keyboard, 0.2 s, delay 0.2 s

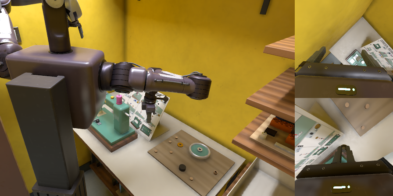R 44 656 929, 0 100 0, 11 0 -99, 13. L -455 269 1258, 5 92 38, 99 0 -11, 110. Base. Camera 822, 3 48 88, 100 -6 0

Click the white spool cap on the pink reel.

R> a24 r16 w22 q6 x13
